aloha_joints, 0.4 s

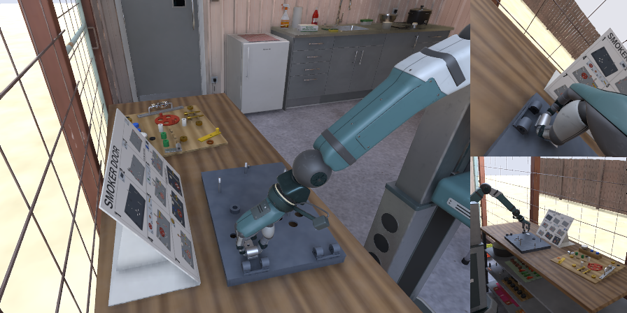R joints 102 40 96 7 -7, -60 -621 56, -7 1 -100, -12 -99 0, 7, tips 15 31 124, 15 61 125, 7 45 63. Torso joints 631. Base. Camera 334 -815 581, -79 30 -53, 35 94 1
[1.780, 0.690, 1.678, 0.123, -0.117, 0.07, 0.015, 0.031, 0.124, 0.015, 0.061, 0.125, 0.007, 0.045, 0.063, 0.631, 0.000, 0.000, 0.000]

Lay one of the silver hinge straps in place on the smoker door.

[1.772, 0.705, 1.690, 0.087, -0.099, 0.00, 0.017, 0.052, 0.117, 0.018, 0.042, 0.118, 0.006, 0.045, 0.063, 0.631, 0.000, 0.000, 0.000]
